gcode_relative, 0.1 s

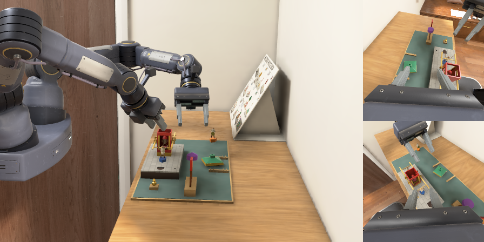R 478 -84 156, 36 61 -71, 87 -50 0, 31. L 577 60 130, 9 -74 -67, -99 -13 0, 72. Base. Camera 626 -1510 550, -5 96 -26, 100 6 1

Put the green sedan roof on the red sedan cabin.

T1 G91 G1 X-2.1 Y-12.8 Z0.6 A0.0 B0.1 C-4.1 S31.0
T2 G91 G1 X17.1 Y-13.5 Z-2.7 A0.2 B-0.1 C1.1 S71.6
